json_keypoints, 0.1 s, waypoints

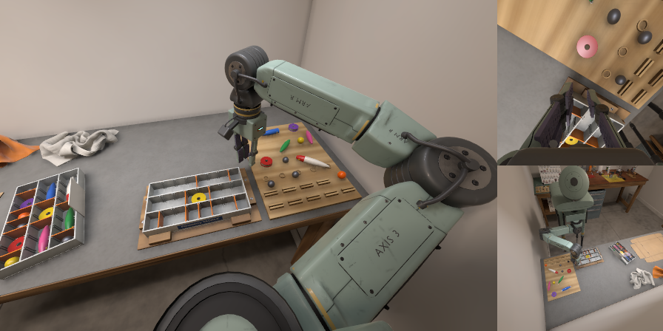R 623 -113 881, 0 1 -100, -85 -53 0, 24. Base. Head -14 46. Camera 234 -20 1261, 67 -17 -72, -24 -97 0
{"arm": {"points": [623.3, -113.9, 1001.0, 641.2, -101.7, 881.0, 604.2, -124.7, 881.0]}, "base": [0.0, 0.0, 0.000], "head": [-0.245, 0.803]}

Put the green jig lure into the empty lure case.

{"arm": {"points": [668.0, -216.2, 994.7, 681.2, -198.5, 874.7, 655.0, -233.4, 874.6]}, "base": [0.4, -0.2, 0.001], "head": [-0.232, 0.796]}
